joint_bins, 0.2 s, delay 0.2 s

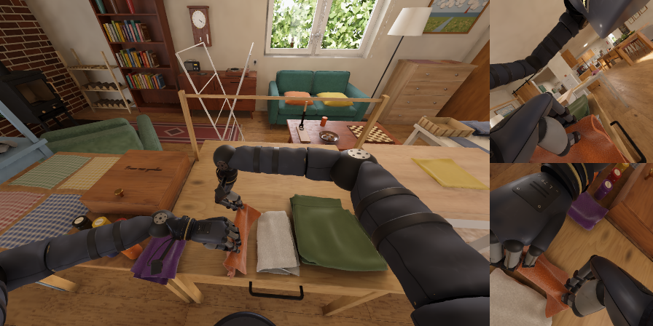R joints 84 6 -95 83 85 -82 -9, 472 26 926, -4 -58 -81, 6 81 -58, 3, tips 17 32 124, 21 49 125, 3 51 125, -13 47 121, -27 49 109. L joints 45 57 -78 120 135 -31 -86, 331 29 925, -5 -62 -79, 6 78 -62, 4, tips 14 -30 123, 21 -51 126, 3 -48 127, -13 -48 122, -27 -49 109. Torso joints 718. Base. Head 0 41. Camera 134 0 1438, 75 0 -66, 0 -100 0

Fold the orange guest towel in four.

129 132 128 132 128 128 128 0 128 128 128 128 128 128 128 128 128 128 128 128 128 128 128 129 124 126 129 124 132 132 0 128 128 128 128 128 128 128 128 128 128 128 128 128 128 128 129 128 128 128 128 128
